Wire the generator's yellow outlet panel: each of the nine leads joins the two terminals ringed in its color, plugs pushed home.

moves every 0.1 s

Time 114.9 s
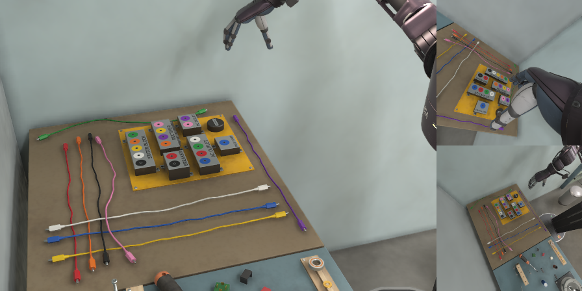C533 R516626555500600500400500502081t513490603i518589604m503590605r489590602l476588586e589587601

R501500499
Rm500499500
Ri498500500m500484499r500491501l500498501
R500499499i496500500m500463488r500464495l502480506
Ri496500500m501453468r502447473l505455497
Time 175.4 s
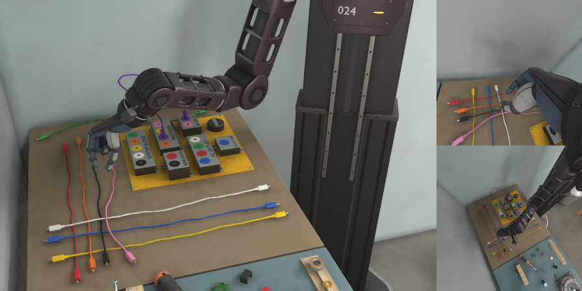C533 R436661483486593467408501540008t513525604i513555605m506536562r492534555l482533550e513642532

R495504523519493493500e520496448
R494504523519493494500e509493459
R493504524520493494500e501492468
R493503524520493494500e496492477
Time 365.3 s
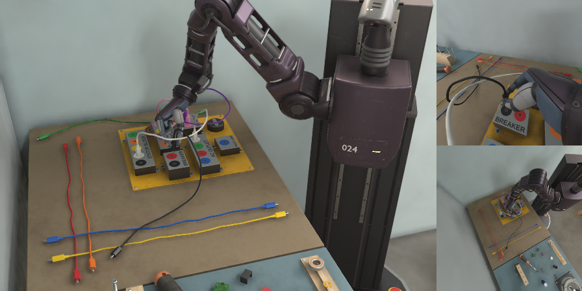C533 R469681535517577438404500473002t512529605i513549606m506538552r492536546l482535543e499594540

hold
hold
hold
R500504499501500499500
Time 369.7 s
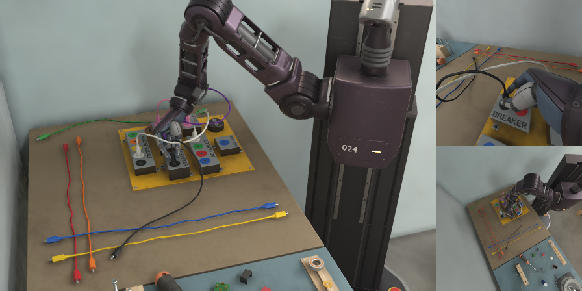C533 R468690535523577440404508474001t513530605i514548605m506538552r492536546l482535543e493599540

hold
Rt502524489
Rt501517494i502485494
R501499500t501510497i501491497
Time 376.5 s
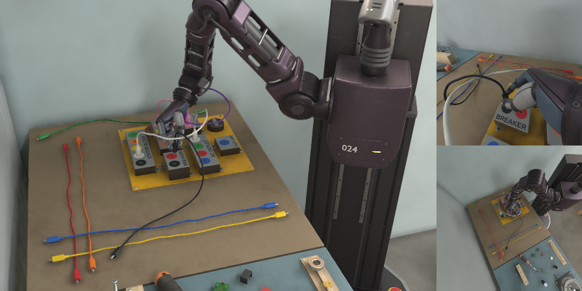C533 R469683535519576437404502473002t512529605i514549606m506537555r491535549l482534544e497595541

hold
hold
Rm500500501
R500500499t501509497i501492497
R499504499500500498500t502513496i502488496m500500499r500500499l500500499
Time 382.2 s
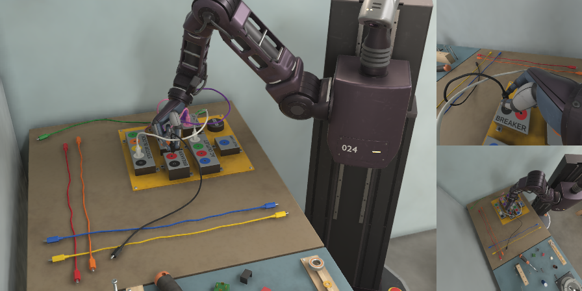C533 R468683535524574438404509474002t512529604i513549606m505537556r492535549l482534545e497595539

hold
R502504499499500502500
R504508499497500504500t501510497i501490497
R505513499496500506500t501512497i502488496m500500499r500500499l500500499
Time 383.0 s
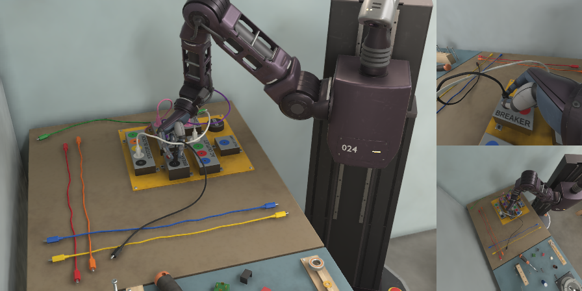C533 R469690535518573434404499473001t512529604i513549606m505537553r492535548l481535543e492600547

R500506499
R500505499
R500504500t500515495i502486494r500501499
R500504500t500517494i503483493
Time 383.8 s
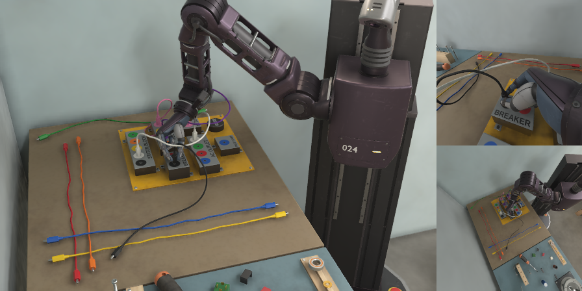C533 R469692535518572433404499473000t514530604i514548605m505537553r492536547l481535543e490602547

hold
Rt500524489
R502500500
R503499500
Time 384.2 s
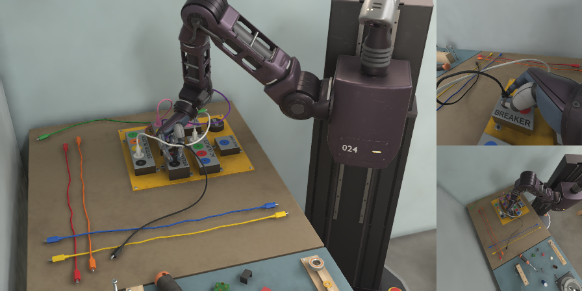C533 R469692535518572433404499473000t513530604i513548605m505537553r492536547l481535543e490602547

R504499500
R504499500
R503499500
hold
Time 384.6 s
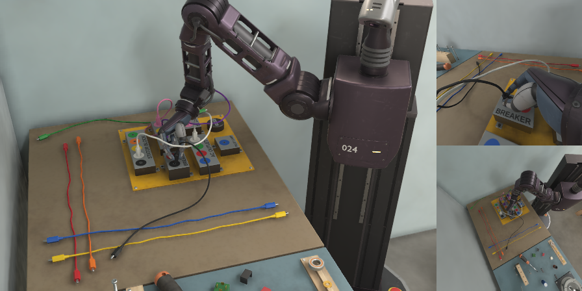C533 R470691535518573434404499473000t510530604i513548605m505537553r492536547l481535543e491601547

Rt506524489
hold
hold
R499500500t505518493i503482492
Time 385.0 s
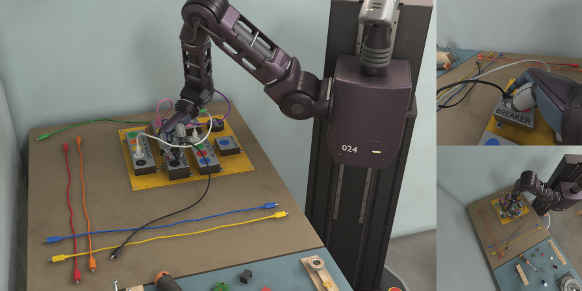C533 R470691535518573434404499473000t510530604i514548605m505537553r492536547l481535543e491601547

R498500499t505511497i502489496l500500499
R498501499
R499503498
R500505499t503514495i501488495
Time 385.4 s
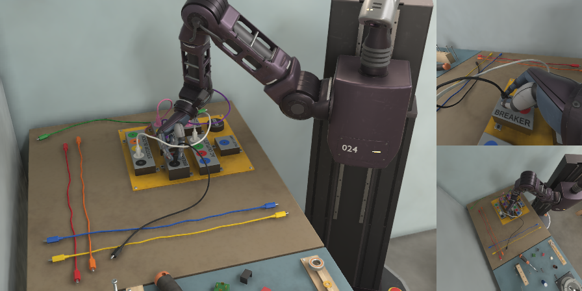C533 R469691535518573434404499473001t512529605i514548605m505537553r492536547l481535542e491601547

R500505499t503517494i502486494
R500502499t502520492i502484493
R499500499t501522491i502482492
R498498499t501524489i503479490
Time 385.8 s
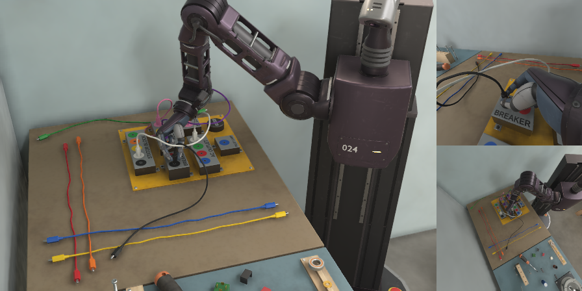C533 R469692535518573434404499473001t514529605i515548605m505537553r492536547l481535542e490602547

R498498499t502526488i504477488
R499498498
hold
Rt500518493i502483493
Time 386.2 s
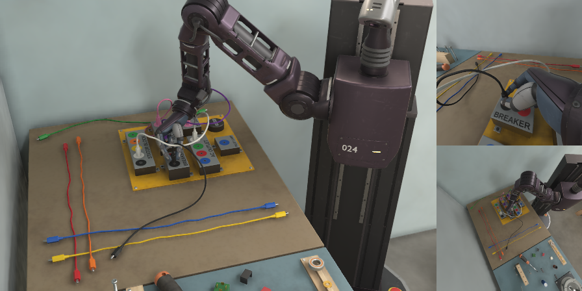C533 R468691534518573434404500473000t514530604i514548605m505537553r492536547l481535542e491601547

Rt499511496i501489496
hold
Rt500513496i501487495
R501498500t500515495i502486495
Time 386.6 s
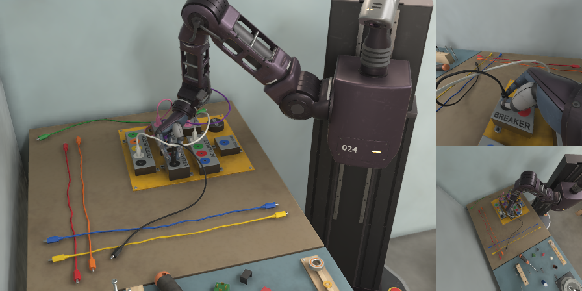C533 R468691534518573434404500473001t513529605i513548605m505537553r492536547l481535542e491601547

R502495500
R502491500t500513496i502488496
R503486500t501507498i502493497
R503484500t501506498i501493497m500500501r500500501l501499501
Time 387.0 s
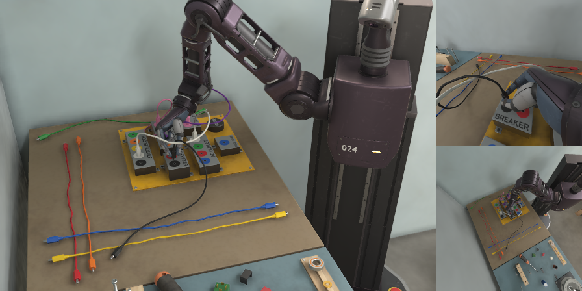C533 R469687535518573434404500473001t512529605i514549605m505537553r492536547l481535542e493599545

R503486499i501493498r500499502l501499502
R503490499i500494498m500500502
R502494500
Rm500500502r500500501l500500501
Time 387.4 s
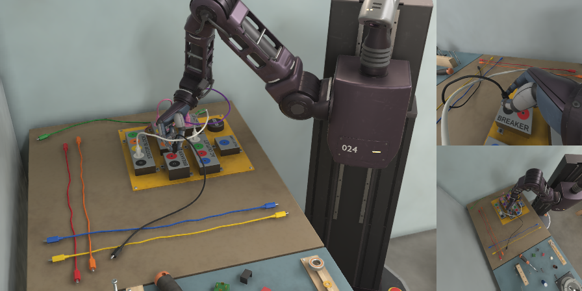C533 R469684535518573434404500473002t512529604i513549605m505537555r492535549l482534544e496596544

hold
Rt502506499
Rt502507498i501493498
R500502499500500498500t502511496i502489496
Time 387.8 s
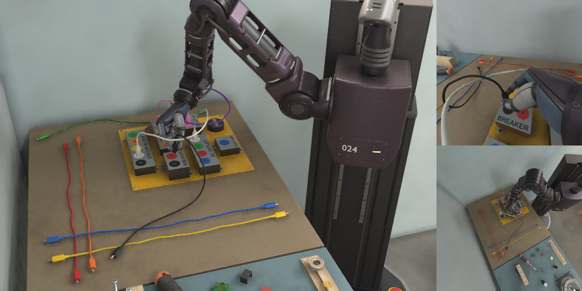C533 R469684535518573434404500473002t512529605i513549605m505537556r492536549l482534545e496596544

R500506500499500495500t502512496i502488496m500500499r500500499l500500499
R500511501499500492500m500500498r500500498
R500514501500500489500
R500514501500500491500m500501498l500501499
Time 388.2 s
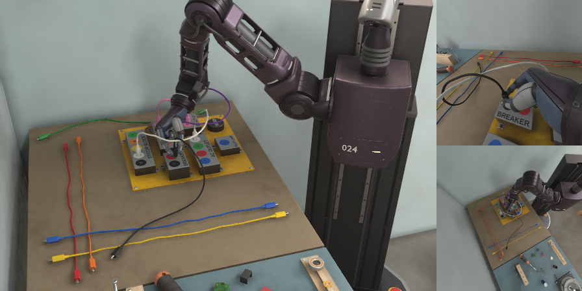C533 R469688535526569433404511473001t512529604i513549605m505537554r492535548l481534544e493599544

R500512500
R501510500
R501508499
R501506499
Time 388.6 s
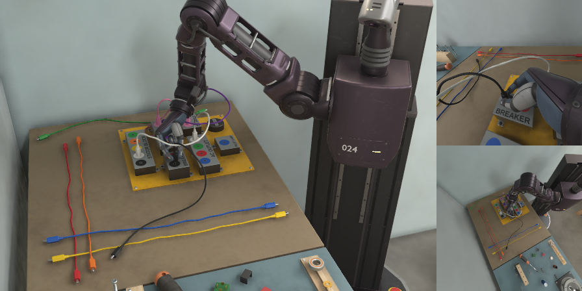C533 R469691535528569433404512473002t513529604i513548605m505538553r492535547l481535543e490602545

R500505500t500514495i502486494r499501499
Rt500517494i503484493
R501504500t499520492i503482492
Rt499522491i503480491
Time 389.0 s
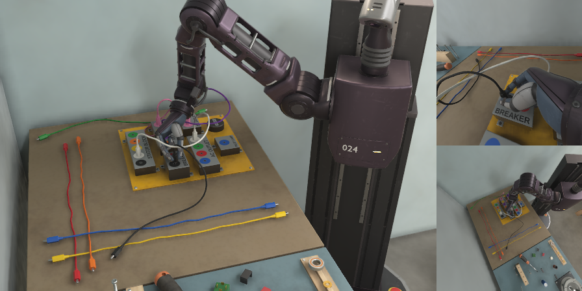C533 R469692535528569433404512473001t515529604i516548605m505538553r491536547l481535543e490602545

Rt499524489i501478489
Rt499526488i500477488
Rt499525489
hold
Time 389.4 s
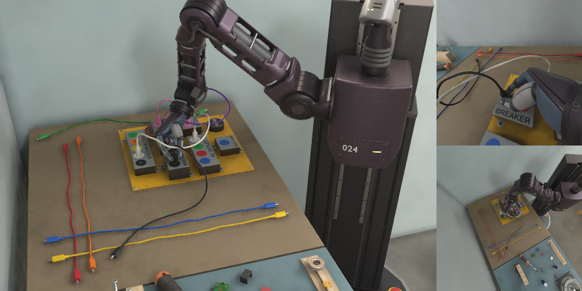C533 R469692535528568433404512473001t515530604i515548605m505538553r491536547l481535543e490602545

R502502500
R503501501
R503500501
R504499501
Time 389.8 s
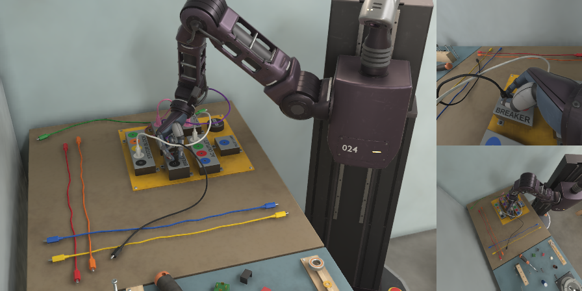C533 R470692535528569433404512473001t513530604i515548605m505538553r491536547l481535543e490602545

hold
hold
hold
hold
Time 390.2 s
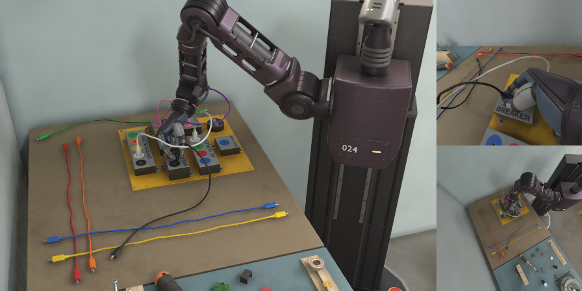C533 R470691536528569433404512473000t510530604i515548605m505538553r491536547l481535543e490602545

Rt505525489
R500500499t505523491i503479490
R500496499t505520493i502482492e503497502
R500492499t504517494i502484493
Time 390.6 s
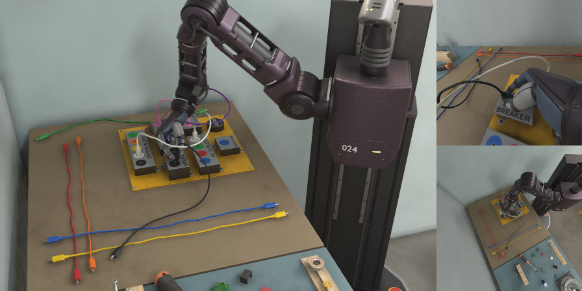C533 R470691535528569433404512473001t511530604i515548605m505538553r491536547l481535543e491601545

R499487499t504514495i501487495
R499484499t504508498i500493498
R499485499t504506498i501494498m500499501r500500501
R500489499i501494498r500499502l501499501
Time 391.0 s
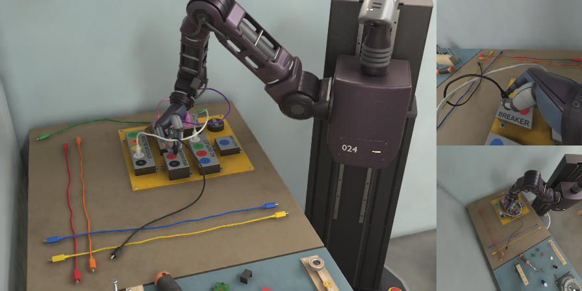C533 R469686535528569433404512473002t513529605i513549606m505538553r491536547l481535543e494598543

R500494499t501506498m500499502
Rl501499501
Ri501494498m500500502r500500501l500500501
hold
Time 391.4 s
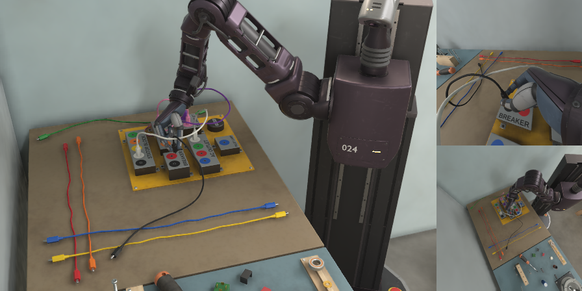C533 R469684535528569433404512473002t513529605i513549605m506537555r491535549l482534545e495597543

hold
hold
hold
hold
R501503499502500500500
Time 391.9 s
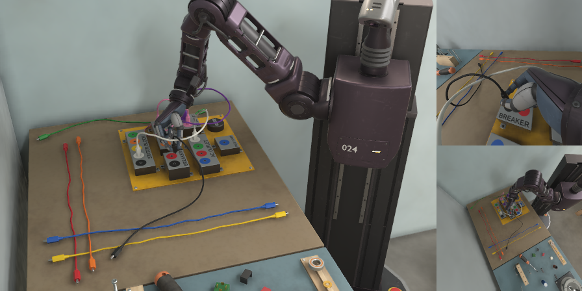C533 R469684535528569433404512473002t513529604i513549605m506537556r491535549l482534545e495597543

R500506498505499501500t500510497i501490497
R500511496507499501500t501512496i502488496m500500499r500500499l501500499
R499513495508499502500m500500498r500500498
R500513497t501513496
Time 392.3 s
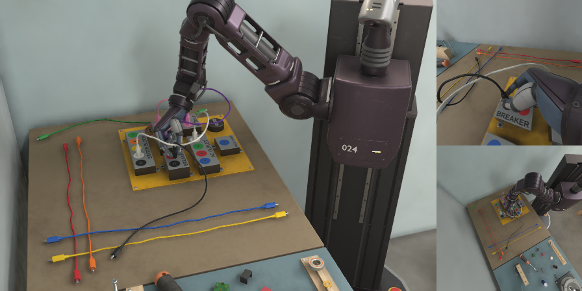C533 R469689534527575440405513473001t512529604i513548605m506537554r491535548l482534544e494598540

R500510499503500501500m500501498r500501499l500501499e492508493
R501507500e491510493
R500506500e491510493
R501505500e494508497
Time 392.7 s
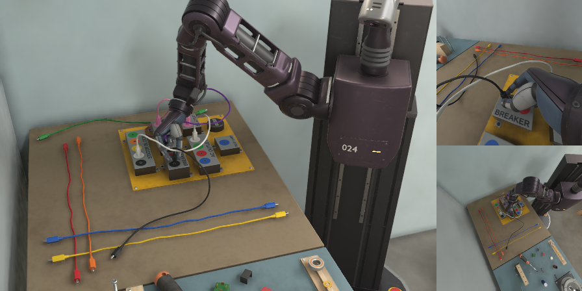C533 R469692534527576441405513473001t512529604i514549605m506538553r491536548l482535543e491600537

R501504501t502513496i502487495r500500499
Rt501516495i502485494
R500503502t501518493i503482492
Rt501521492i504480491
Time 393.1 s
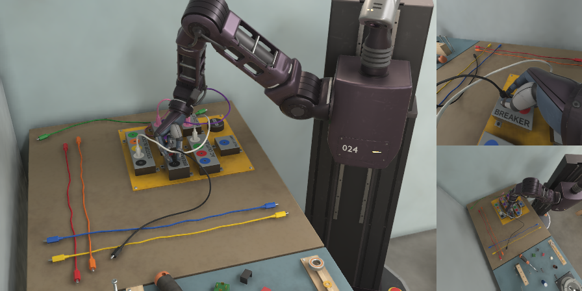C533 R469692534527576440405513473001t514530605i513548605m506538553r491536547l482535543e491601537

Rt500523490i504478489
Rt501525489i505476488
hold
hold
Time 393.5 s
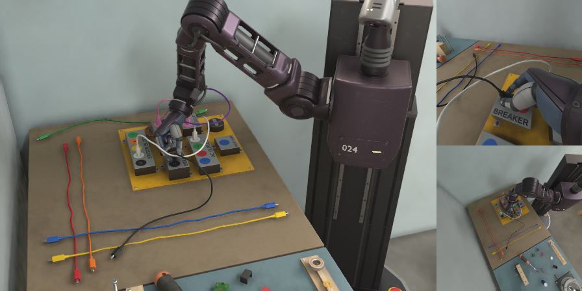C533 R469692535527576441404513473001t514530605i513548605m506538553r491536547l482535543e491602537

R501502499
hold
R502501500
R503499500
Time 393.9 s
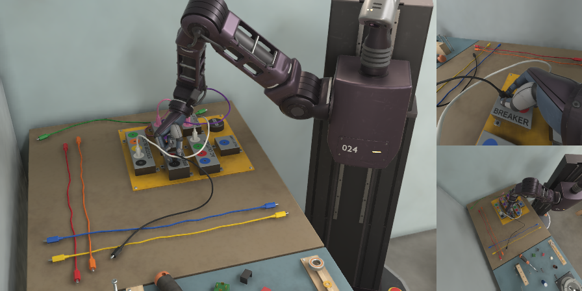C533 R469692535527576441404513473001t514530605i513548605m506538553r491536547l482535543e491602537

R503498500
R503497500
R503498500
hold
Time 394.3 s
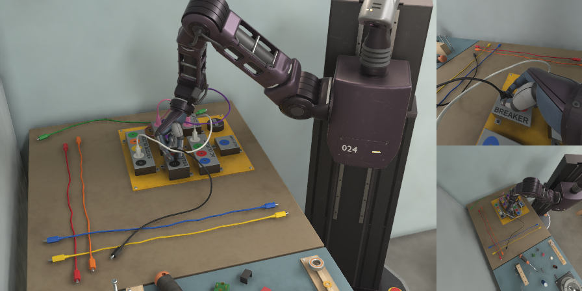C533 R469692535527576441404513474001t511530605i513548605m506538553r491536547l482535543e491601537

Rt502520492i504481492
Rt501513496i502489496m500500499l500500499
Rt501511496i502490496
R500497499t501509497i502491497
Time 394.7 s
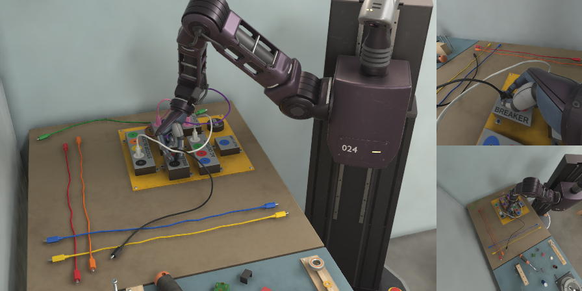C533 R470692535527576441404513473001t511529605i514548605m506538552r491536547l481535542e491601537

R500493498t501508497i501492497
R500487498i501493498m500500501r500500501l501500501
R500484498t502508498i501494498m500499502
R499484498i501494498l501499502
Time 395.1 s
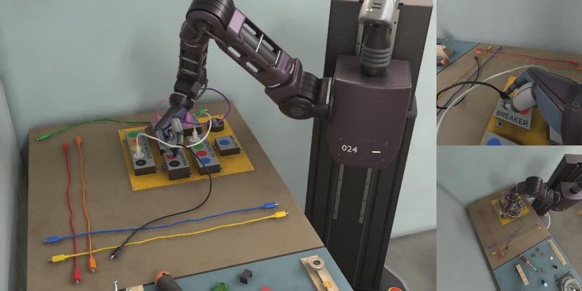C533 R469688535527576441404513474002t511529604i514549606m506538553r491536547l482535543e494598535

R499487498t502507499m500499502r500499501
R500492499r500499501
Rt502506498r500499501l500500501
Ri500494498m500500501r500500501
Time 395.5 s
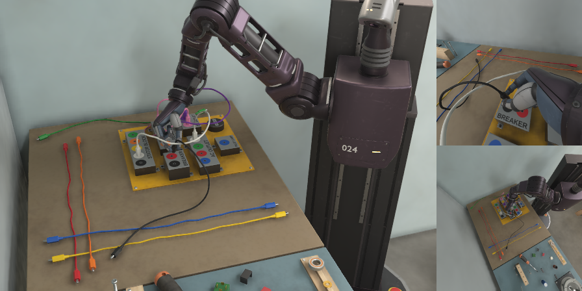C533 R469684534527576441404513474001t511529605i514549605m506537555r492535549l482534544e496597533

hold
Rm500500501
hold
R500499499
R499496498502499501500
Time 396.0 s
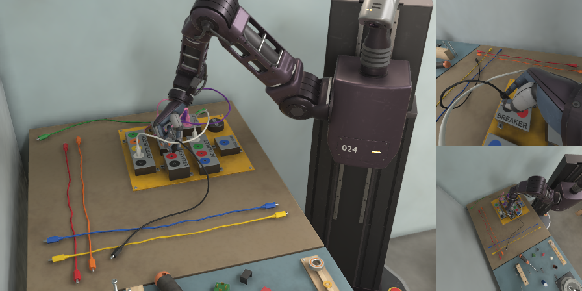C533 R469684534527576441404513473002t511529604i513549605m506537556r492535550l482534545e496597533

R496491496504497502500
R493485494508494503500
R490478492512492505500
R488473491514491507500
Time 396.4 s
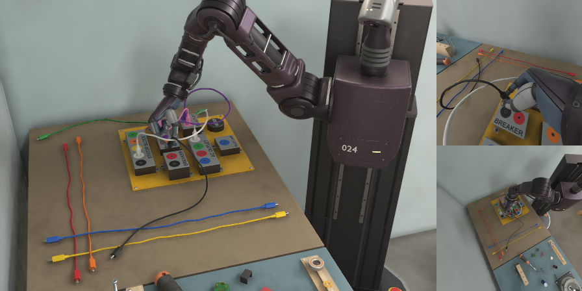C533 R466679533528582450406512468002t511529604i513549605m506537556r492535550l482534545e501594527

R486470490515490508500
R486470490515490508500
R485472489515490509500
R485477488515489510500
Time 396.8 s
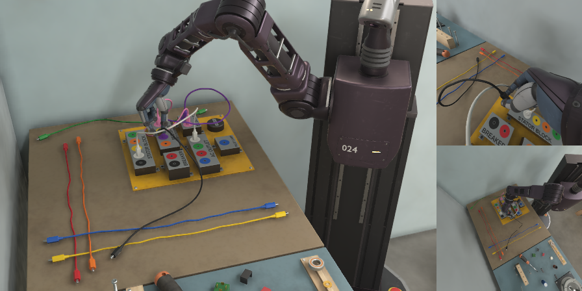C533 R460668530523593471410510458002t511529604i513549605m506537556r492535550l482534545e510592515

R484485488514489510500
R483496488514489511500
R481504488513490511500
R481509487513489512500e500509485
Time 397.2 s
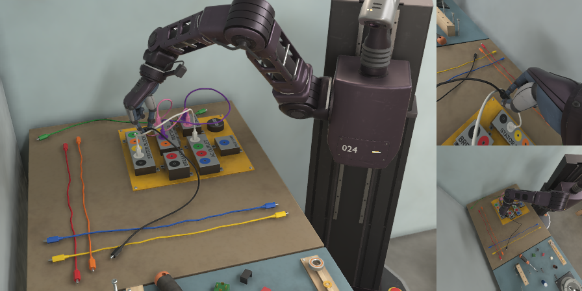C533 R453666526513599493416507447002t511529604i513549605m506537556r492535550l482534545e513595506

R481511487513489512500t502508498i501493498
R482512487513489513500t502509497i501492497m500500499
R482514487512489513500t502511497i501491497r500500499l500500499
R482518487511489513500t502509497i501492497m500501498r500501498
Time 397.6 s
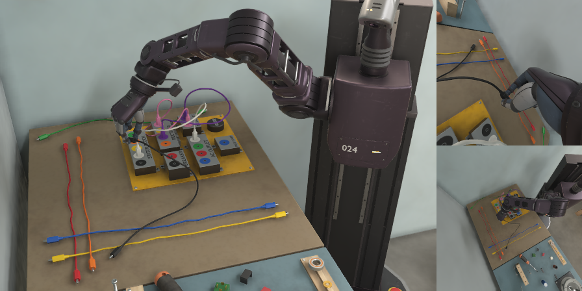C533 R445671522496599510424504436001t511529604i513549605m506537555r492535549l482534545e513599500

R482523488510490513500t502510497i501491497
R482530489509490513500t502511497i502490497m500501498l500501499
R483535490509490513500t502512496i502488496r500500499
R483538490508490513500
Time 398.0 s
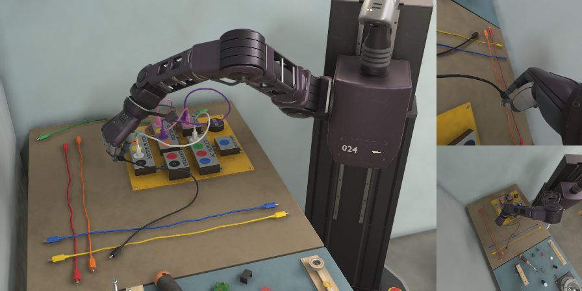C533 R437681517478595521433501426001t511529604i514549606m506538553r492536548l481535543e509608495

R485538490507490512500
R487535491506491511500e485534486
R490531494505493509500t502510497i501490497e487531490
R494526497503496506500t502507498i501494498
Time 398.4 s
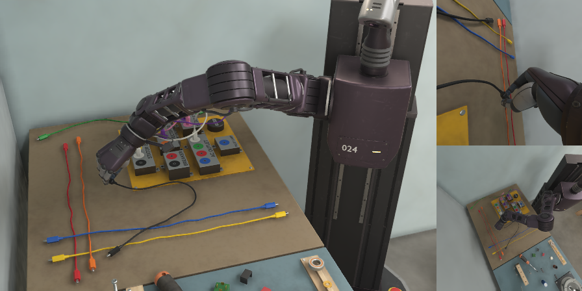C533 R430695514462589526442499419001t511529604i513549606m506538553r492536547l481535543e503620489

R498521499501497503500t502506499i501495498m500499501r500500501l501499501
R500516499m500499502r500499502
R501512500m500499503l501499502
R501508500
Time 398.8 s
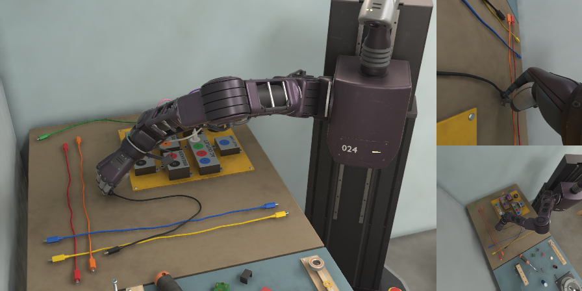C533 R429703514459587526444498417002t512529605i513549605m506537555r492535549l482534544e501627487

R501505500
hold
hold
Rt501507498i501493498r500500501
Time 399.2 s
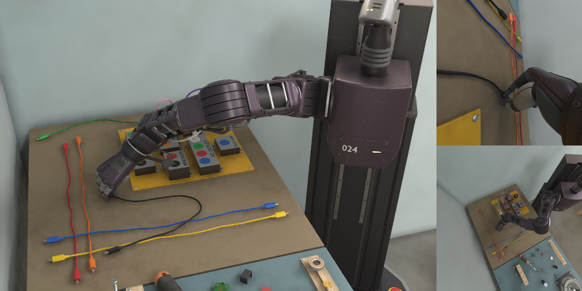C533 R430704514459587526444498417001t512529605i513549605m506537556r492535549l482534545e500628487

Rt501508497i501492497
Rt501508498i501492498m500500499r500500499l500500499
Rt501503499i501497499r500500499l500500499
Rt500499500i500501500m500500501l500500501
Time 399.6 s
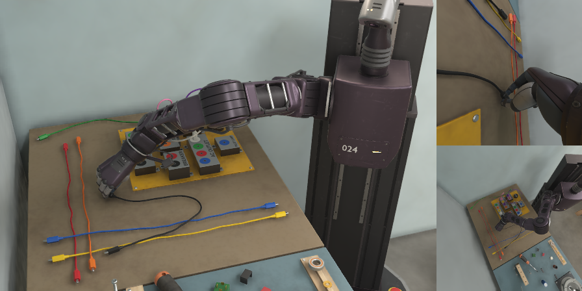C533 R430704514459587526444498417002t511529605i513549605m506537555r492535549l482534545e500628487

Rt500497500i500503500m500500501l500500501
Rt500496500i499505500
Rt501491500i499510500m500500502r500500502l500500501
Rt502491499i500511500m500499503r500498503
